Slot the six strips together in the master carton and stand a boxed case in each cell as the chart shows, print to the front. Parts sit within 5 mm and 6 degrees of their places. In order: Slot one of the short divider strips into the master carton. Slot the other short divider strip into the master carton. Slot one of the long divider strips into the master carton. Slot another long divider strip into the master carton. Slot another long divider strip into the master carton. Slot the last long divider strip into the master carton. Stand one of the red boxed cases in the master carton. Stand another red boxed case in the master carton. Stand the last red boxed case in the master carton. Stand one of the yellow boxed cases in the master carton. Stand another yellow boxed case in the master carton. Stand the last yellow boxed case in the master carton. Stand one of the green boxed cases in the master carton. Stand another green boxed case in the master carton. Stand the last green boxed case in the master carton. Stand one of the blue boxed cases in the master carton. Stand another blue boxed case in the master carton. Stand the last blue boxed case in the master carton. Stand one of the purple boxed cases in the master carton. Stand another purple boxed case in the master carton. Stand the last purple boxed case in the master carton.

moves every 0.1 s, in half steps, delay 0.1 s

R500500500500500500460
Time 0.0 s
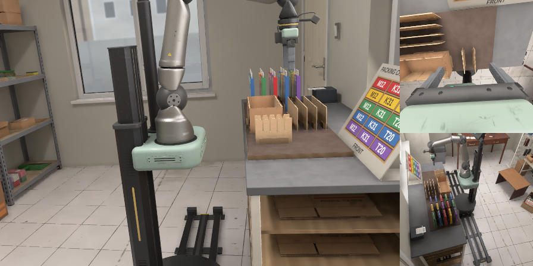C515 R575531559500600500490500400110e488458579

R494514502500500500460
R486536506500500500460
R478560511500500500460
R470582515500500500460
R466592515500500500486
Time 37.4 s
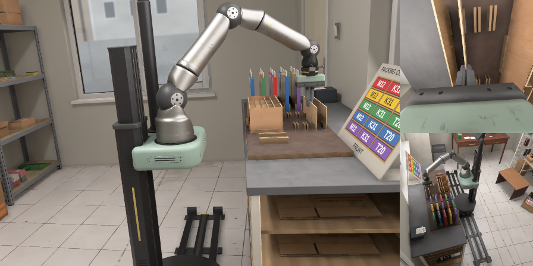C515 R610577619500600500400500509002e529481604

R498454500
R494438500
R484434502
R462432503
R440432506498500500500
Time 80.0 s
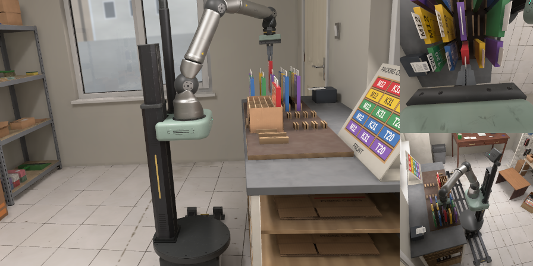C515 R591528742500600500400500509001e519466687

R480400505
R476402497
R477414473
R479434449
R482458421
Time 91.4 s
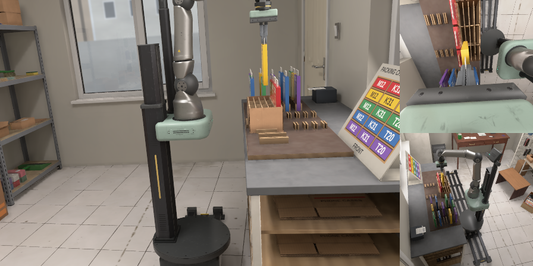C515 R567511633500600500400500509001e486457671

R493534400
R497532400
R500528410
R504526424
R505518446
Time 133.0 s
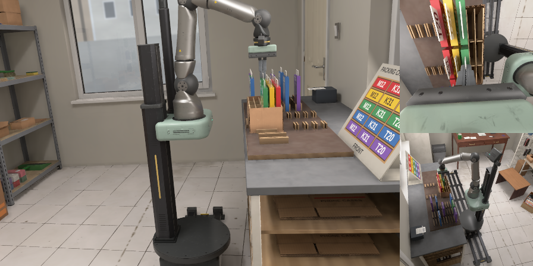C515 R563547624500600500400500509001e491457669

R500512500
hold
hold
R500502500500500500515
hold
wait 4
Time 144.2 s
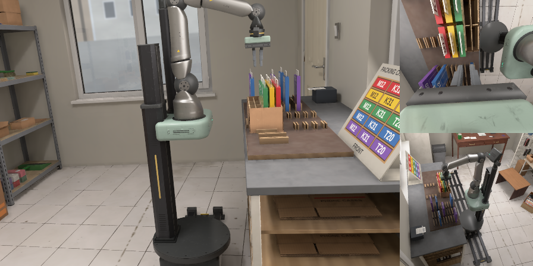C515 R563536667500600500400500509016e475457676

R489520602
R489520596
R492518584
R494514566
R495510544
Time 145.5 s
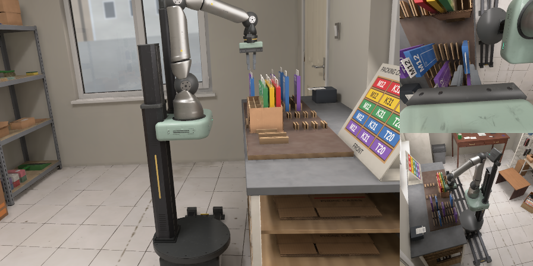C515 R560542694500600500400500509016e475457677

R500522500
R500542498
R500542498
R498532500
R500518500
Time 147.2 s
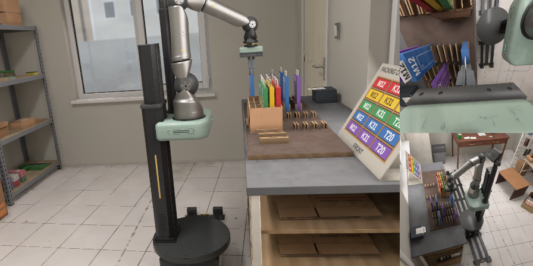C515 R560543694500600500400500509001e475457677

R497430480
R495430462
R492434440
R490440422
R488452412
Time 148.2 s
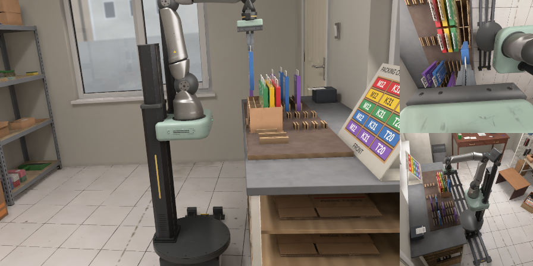C515 R555517656500600500400500509001e467457676

R491502398
R491504398
R491506398
R495508398
R499512400
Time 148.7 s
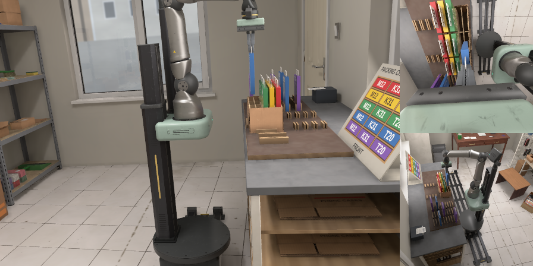C515 R552518627500600500400500509001e476456673

R501516402
R504516412
R508514424
R509510448
R509506468
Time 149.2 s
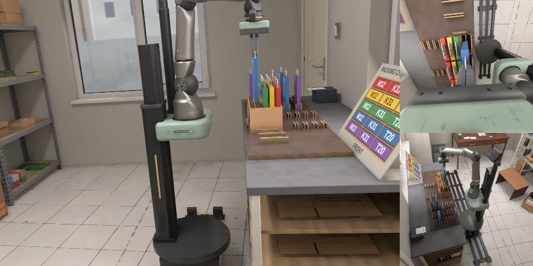C515 R554522603500600500400500509001e490457667

R504502486
hold
hold
R500500500
hold
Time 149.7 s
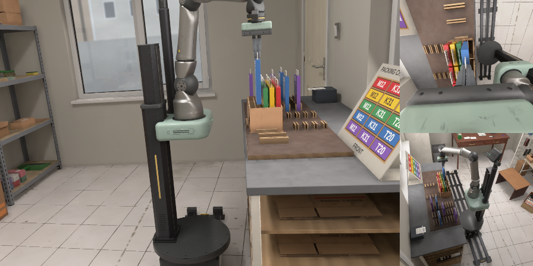C515 R554522601500600500400500509001e492458666

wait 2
R500514500
R502528500
R502536500
R500544502
R500562500
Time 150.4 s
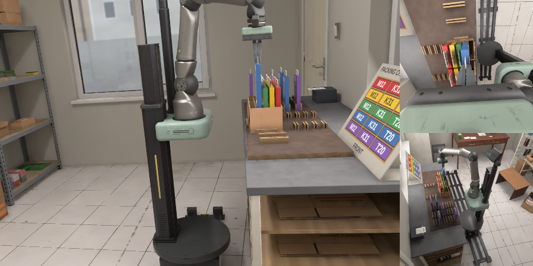C515 R555529601500600500400500509001e493458665

R500578500
R500574500
R500558500
R500542500
R500526500
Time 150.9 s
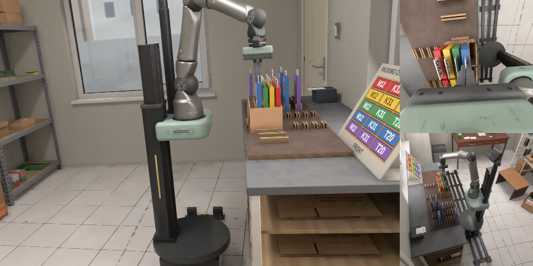C515 R555547601500600500400500509001e497459663

R498512500
hold
hold
R500502500500500500515
hold
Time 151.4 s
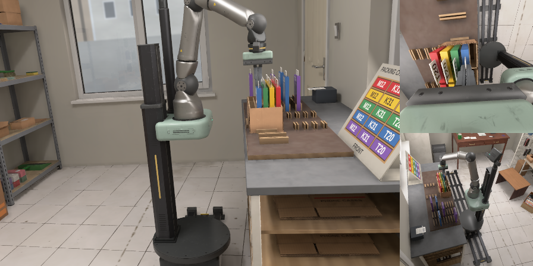C515 R555549601500600500400500509003e498459663

hold
hold
R500496500
R502474500
R502450502
R502442510
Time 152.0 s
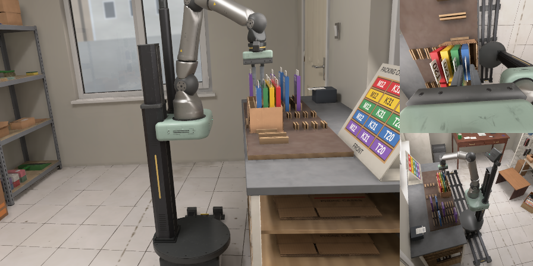C515 R555546601500600500400500509016e496458664

R507446522
R519458551
R530470581
R535484597
R537494601
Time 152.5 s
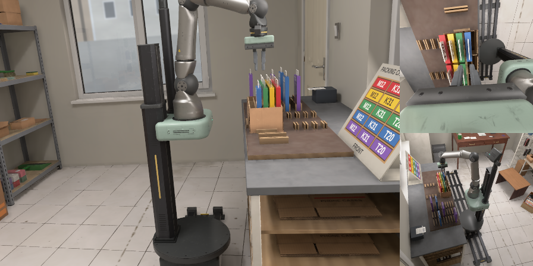C515 R560534615500600500400500509016e489457669

R537500603
R537502603
R537504603
R539506603
R539506603
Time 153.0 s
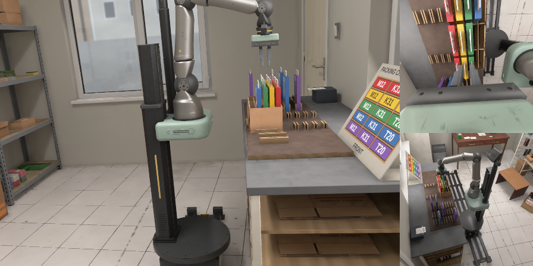C515 R570534643500600500400500509016e487457673

R537506603
R537506603
R537506603
R537506601
R537506603
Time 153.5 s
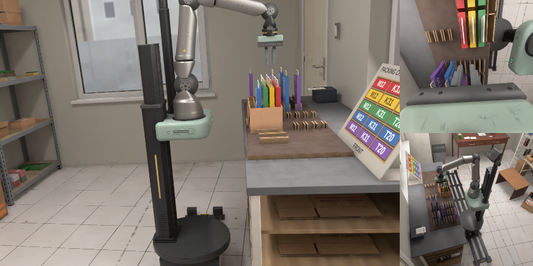C515 R581536672500600500400500509016e494457675

R537506603
R537506601
R537506601
R537506603
R537508603
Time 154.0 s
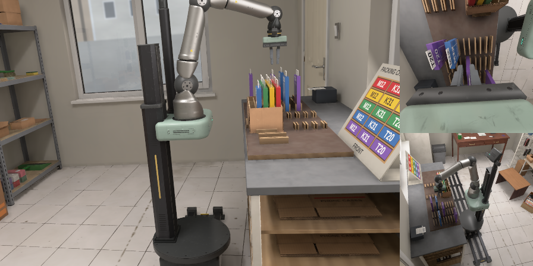C515 R590537698499600500400499509016e504460679

R537508601
R537508601
R537510601
R534512593
R528512579
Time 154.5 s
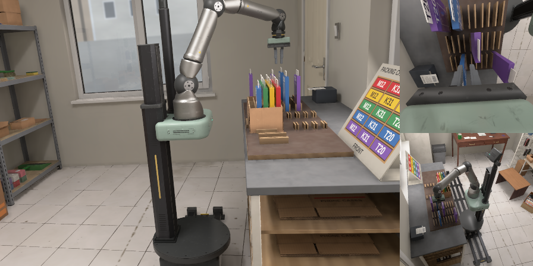C515 R601539726500600500400500509016e520467689

R521510557
R513508534
R506504516
R502500504
hold
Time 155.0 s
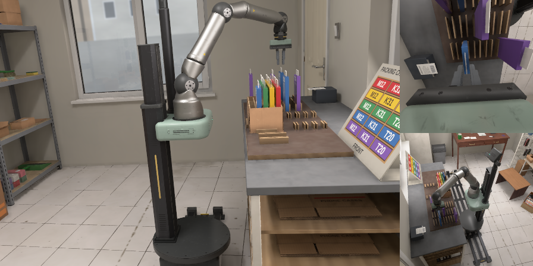C515 R606542740500600500400500509016e528472696

hold
hold
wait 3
R500522500
R500542500
R500542500
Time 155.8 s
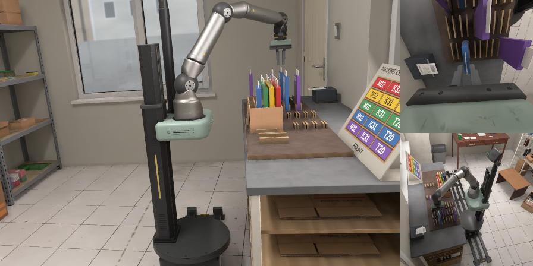C515 R606545740500600500400500509016e529473696

R500530498
R500516498
hold
hold
R500500500500500500484
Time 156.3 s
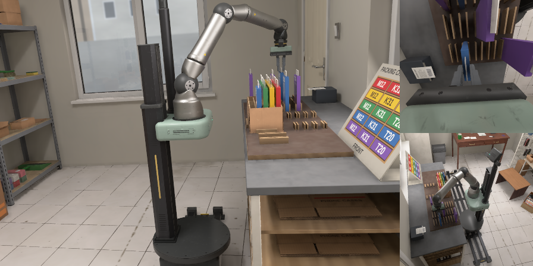C515 R606551740500600500400500509016e529473696

hold
hold
hold
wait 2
R500474500
R500446500
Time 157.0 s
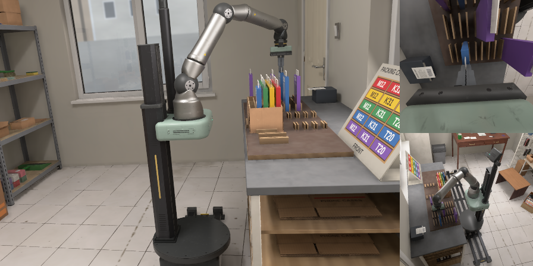C515 R606549740500600500400500509001e529473696

R498428498
R496422494
R493416478
R489412462
R485414448
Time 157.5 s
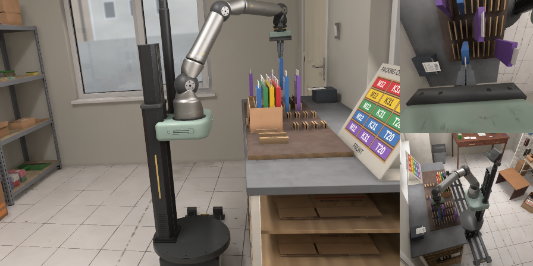C515 R604526735500600500400500509001e524469693

R482418439
R480420433
R478422431
R476428427
R472432423
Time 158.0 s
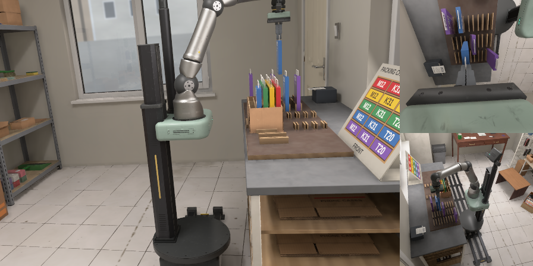C515 R599506719500600500400500509001e517465687

R464444419
R456458417
R442474416
R434490420
R430502422
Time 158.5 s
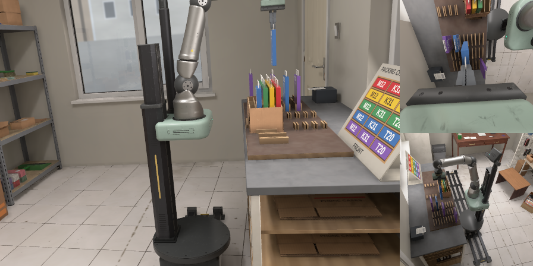C515 R584494694500600500400500509001e498458678

R428510422
R428514422
R430516422
R434518420
R438522418
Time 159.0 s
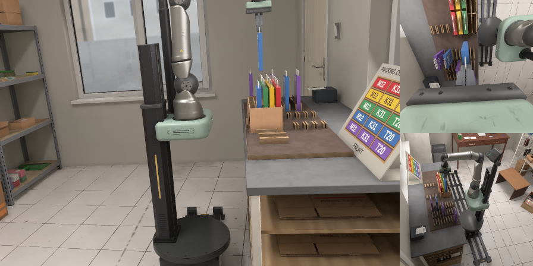C515 R565499672500600500400500509001e476456674

R450530415
R462538411
R472544407
R480548407
R490550408
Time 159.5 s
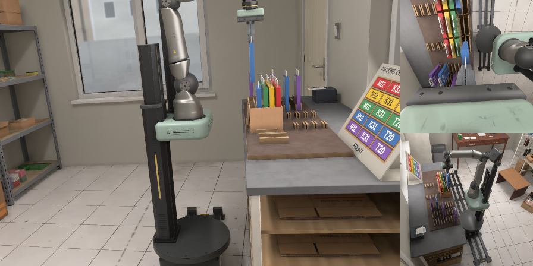C515 R555510647500600500400500509001e469457674

R496550410
R504546418
R510538428
R511528448
R509516468
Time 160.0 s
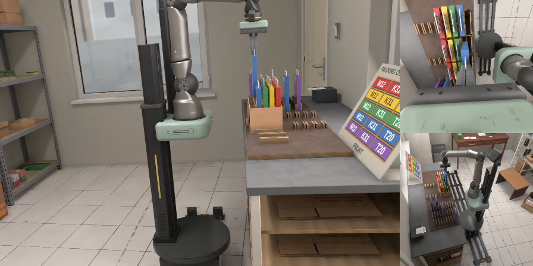C515 R556521626500600500400500509001e478456672

R504506486
hold
hold
R500500502
hold
hold
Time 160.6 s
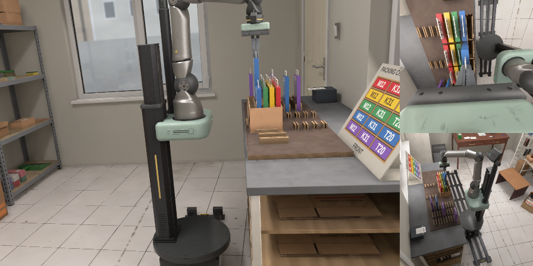C515 R556522624500600500400500509001e480456671

hold
R502514500
R502528502
R502538502
R500544500
R500562498
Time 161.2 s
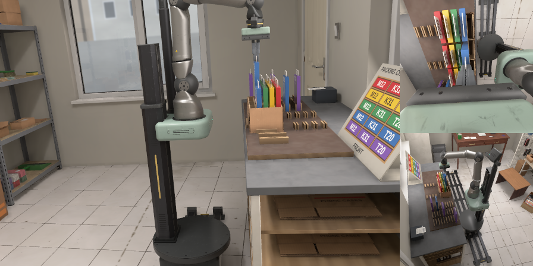C515 R557529625500600500400500509001e481457671

R500576500
R500572500
R500560500
R500544500
R500526500
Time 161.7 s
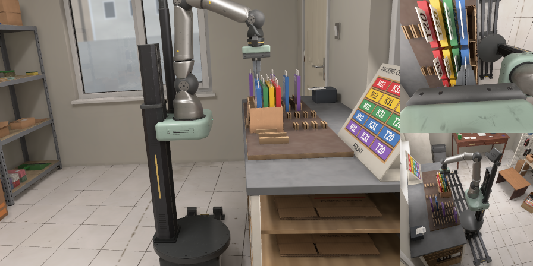C515 R557546624500600500400500509001e485457670

R500512500
hold
hold
R500502500500500500515
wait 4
R500502500
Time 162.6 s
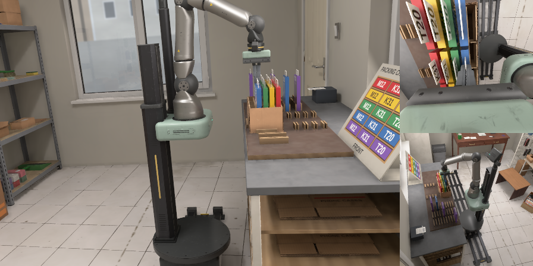C515 R557550624500600500400500509016e487457670

R500488500
R500464500
R502448504
R504444508
R515450522
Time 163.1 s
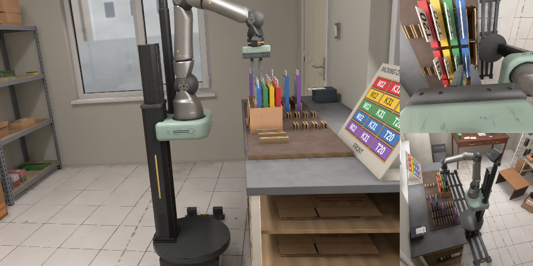C515 R557541625500600500400500509016e483457671

R533462549
R548476571
R556492582
R558502584
R558508586
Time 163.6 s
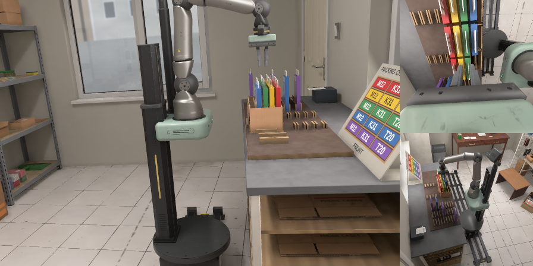C515 R568534642500600500400500509016e486457672

R556510586
R556512584
R558512584
R558514586
R558514586
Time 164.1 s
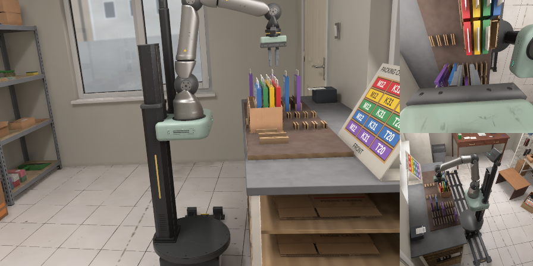C515 R583537663499600500400499509016e496458674

R556514584
R552514577
R548514569
R537510555
R525508537
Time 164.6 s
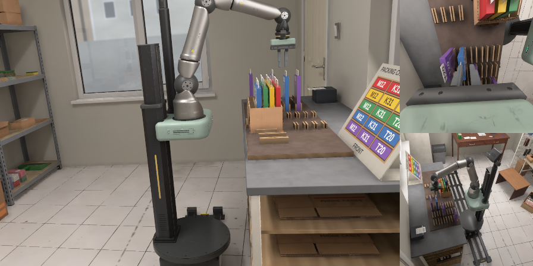C515 R599541687499600500400499509016e512462680

R514504518
hold
R500500502
hold
hold
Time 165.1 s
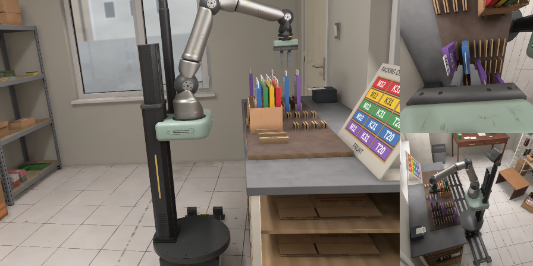C515 R601542690500600500400500509016e514463680

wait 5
R500500498
hold
hold
hold
R500520498
R500540498
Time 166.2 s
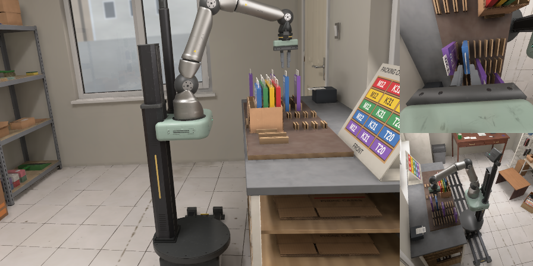C515 R601542690500600500400500509016e514463680

R500542498
R500530500
R500516500
hold
hold
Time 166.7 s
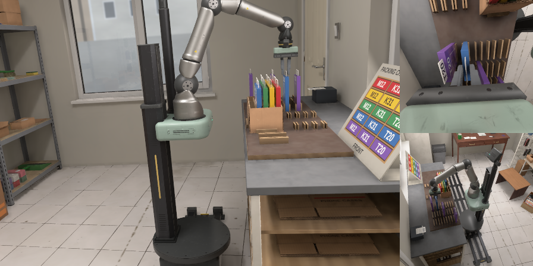C515 R601550690500600500400500509016e516464681

R500500500500500500484
hold
hold
hold
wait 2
R500476500
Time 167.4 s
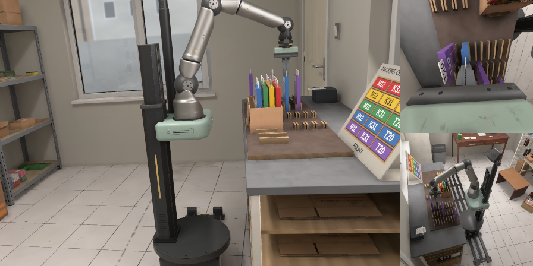C515 R601550690500600500400500509001e516464681

R498450500
R498436498
R494432498
R480428491
R464424483
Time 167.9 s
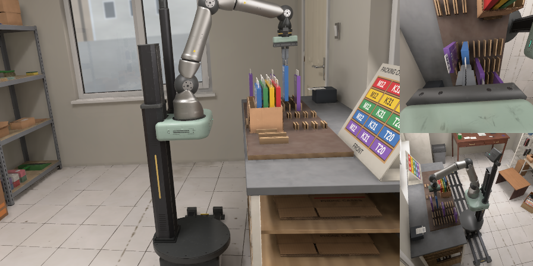C515 R599533689500600500400500509001e510462680

R449422473
R439426468
R433432466
R429436464
R427440464
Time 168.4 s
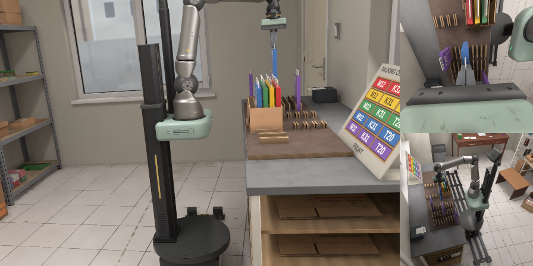C515 R582513680500600500400500509001e492457676

R425442462
R425450456
R425462448
R434490440
R448520435
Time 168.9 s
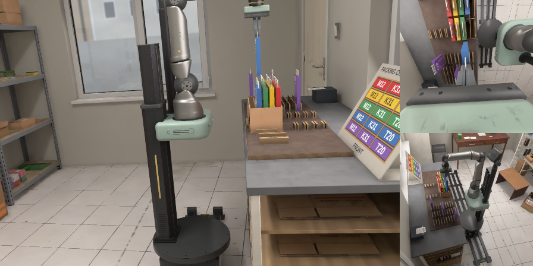C515 R563502669500600500400500509001e476457674

R470548433
R488566434
R500568442
R503558452
R505542466
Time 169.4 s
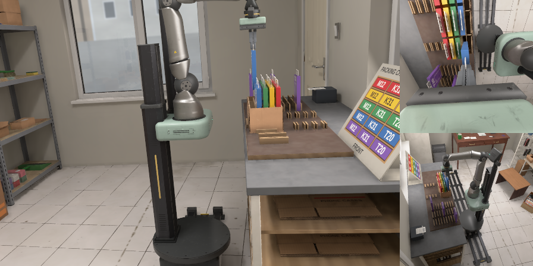C515 R558518650500600500400500509001e470457673

R505526478
R502512490
hold
hold
hold
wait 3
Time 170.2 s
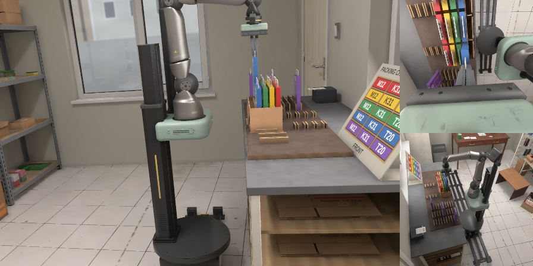C515 R558522648500600500400500509001e472457673

R502514502
R502528502
R502538500
R500544500
R500562500
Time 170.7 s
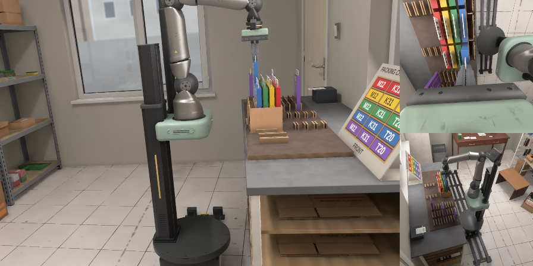C515 R559530648500600500400500509001e473457673

R500576500
R500572500
R500558500
R500542500
R500528500
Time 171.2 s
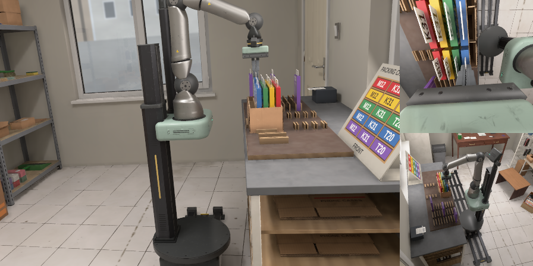C515 R559548648500600500400500509001e478456672

R500512500
R500502500
hold
hold
R500502500500500500515
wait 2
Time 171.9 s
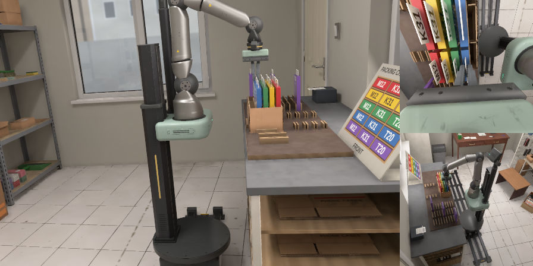C515 R559550648500600500400500509016e479456672

hold
R500486500
R500464500
R502448502
R508444506
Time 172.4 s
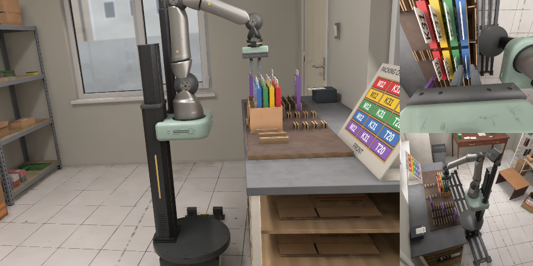C515 R559544648500600500400500509016e477456673

R526452519
R551464537
R571480552
R580496560
R582506560
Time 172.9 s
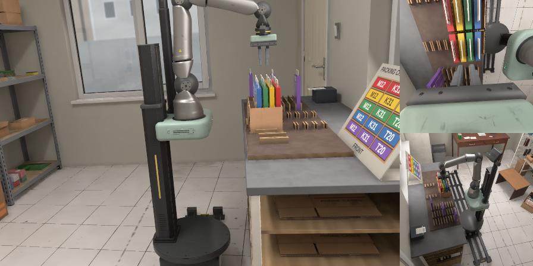C515 R571534657500600500400500509016e483456673

R584512562
R584514562
R582516560
R582516560
R582516560
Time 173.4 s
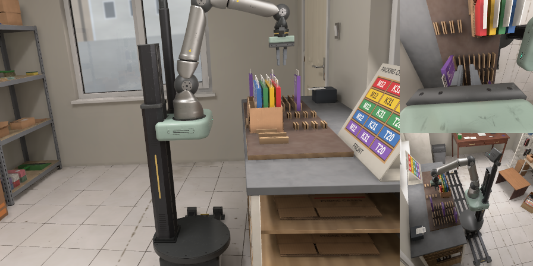C515 R597538676499600500400499509016e509461677

R578516558
R569514552
R553512539
R537508525
R520504513
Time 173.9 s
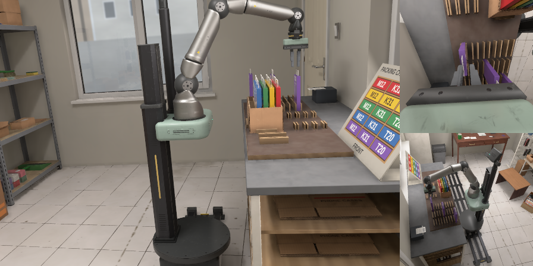C515 R614542688499600500400499509016e525468682

hold
R500500502
hold
hold
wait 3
R500520498
